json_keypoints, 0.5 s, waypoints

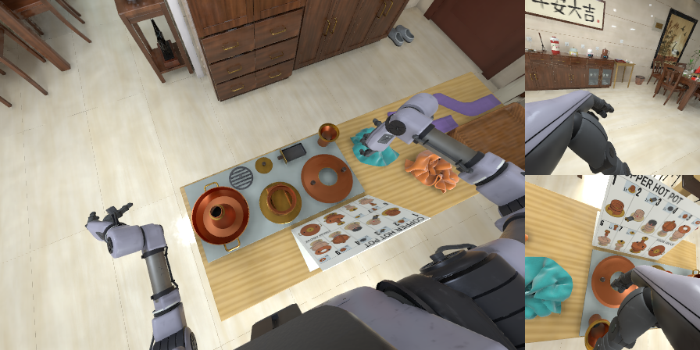R 389 -552 279, 59 -22 -78, -64 46 -62, 96, tips 15 -12 123, 26 105 124, 5 106 125, -11 40 66, -27 38 60. L 507 426 255, 69 -2 -72, -6 -100 -3, 96, tips 15 12 123, 26 -105 124, 5 -106 125, -16 -106 122, -40 -102 103. Base. Camera 208 -21 954, 29 -13 -95, -40 -92 0
{"right": {"points": [318.4, -525.0, 372.1, 426.3, -578.4, 314.8, 352.3, -525.0, 243.2], "thumb": [15.0, -12.3, 123.0], "index": [25.9, 105.4, 124.4], "middle": [5.0, 106.3, 125.3], "ring": [-11.3, 39.9, 66.1], "little": [-27.0, 37.6, 60.0]}, "left": {"points": [424.1, 429.0, 341.4, 503.6, 368.5, 253.1, 510.6, 484.3, 256.4], "thumb": [15.0, 12.0, 123.1], "index": [25.9, -105.4, 124.4], "middle": [5.0, -106.2, 125.3], "ring": [-16.1, -106.4, 121.7], "little": [-39.7, -102.0, 103.2]}, "base": [0.0, 0.0, 0.000]}

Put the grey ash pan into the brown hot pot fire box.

{"right": {"points": [285.1, -498.0, 287.7, 355.7, -560.3, 193.4, 280.3, -480.6, 155.6], "thumb": [15.0, -12.0, 123.1], "ring": [-11.2, 40.1, 66.5], "little": [-27.1, 37.8, 60.7]}, "left": {"points": [424.1, 429.6, 341.6, 503.6, 369.2, 253.3, 510.5, 485.0, 256.6]}}
